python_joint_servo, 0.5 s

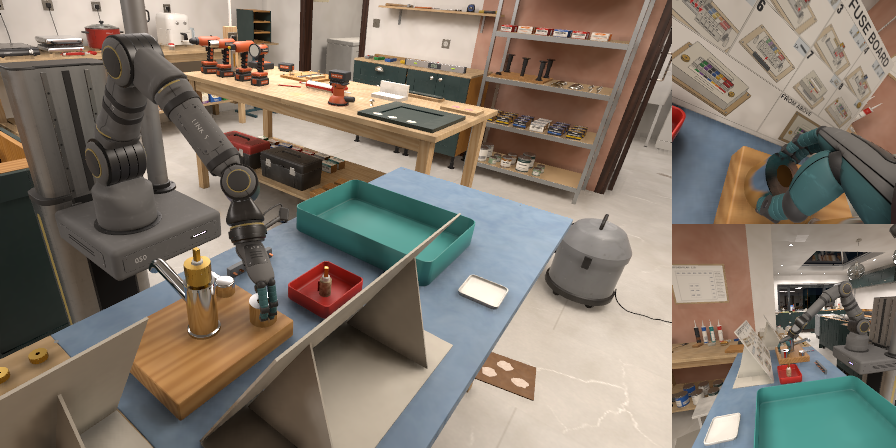R joints 0 24 4 107 -53 27 77, 551 -21 71, 0 0 -100, 86 -51 0, 41, tips 13 12 105, 20 66 106, 5 66 105. Torso joints 549. Base. Camera 991 -430 560, -52 72 -47, 79 61 6
arm.servo_j([0.003, 0.414, 0.069, 1.866, -0.920, 0.471, 1.345])
arm.gripper.move(0.041)
arm.move_thumb(0.013, 0.012, 0.105)
arm.move_index(0.020, 0.066, 0.106)
arm.move_middle(0.005, 0.066, 0.105)
torso.move(0.549)
base.move(0.000, 0.000, 0.000)

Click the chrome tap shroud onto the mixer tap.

arm.servo_j([0.089, 0.270, 0.170, 1.771, -0.684, 0.663, 1.067])
arm.gripper.move(0.026)
arm.move_thumb(0.014, 0.033, 0.100)
arm.move_index(0.019, 0.056, 0.104)
arm.move_middle(0.005, 0.055, 0.102)
